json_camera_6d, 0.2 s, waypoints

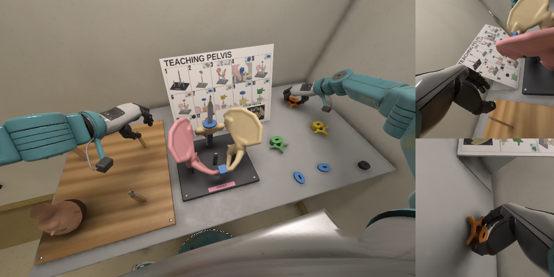R 424 -191 737, 23 17 96, -87 -41 28, 43, tips 15 16 125, 24 73 125, 6 75 126. L -199 -31 454, 2 27 96, -49 84 -23, 32, tips 15 -23 125, 23 -70 126, 7 -70 125. Base. Head -15 55. Camera 505, 0 -57 -82
{"right": {"position": [0.424, -0.191, 0.737], "rotation": [-0.437, 0.898, -0.055, -0.869, -0.406, 0.282], "gripper": 0.043, "thumb": [0.015, 0.016, 0.125], "index": [0.024, 0.073, 0.125], "middle": [0.006, 0.075, 0.126]}, "left": {"position": [-0.199, -0.031, 0.454], "rotation": [0.869, 0.470, -0.154, -0.494, 0.839, -0.228], "gripper": 0.032, "thumb": [0.015, -0.023, 0.125], "index": [0.023, -0.070, 0.126], "middle": [0.007, -0.070, 0.125]}, "base": [0.000, 0.000, 0.000], "head": [-0.260, 0.962]}

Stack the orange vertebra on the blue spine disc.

{"right": {"position": [0.424, -0.191, 0.737], "rotation": [-0.437, 0.898, -0.055, -0.869, -0.406, 0.282], "gripper": 0.027, "thumb": [0.016, 0.025, 0.123], "index": [0.023, 0.071, 0.125], "middle": [0.006, 0.070, 0.124]}, "left": {"position": [-0.199, -0.031, 0.454], "rotation": [0.869, 0.470, -0.154, -0.494, 0.839, -0.228], "gripper": 0.031, "thumb": [0.015, -0.023, 0.125], "index": [0.024, -0.070, 0.126], "middle": [0.007, -0.071, 0.125]}, "base": [0.000, 0.000, 0.000], "head": [-0.260, 0.961]}
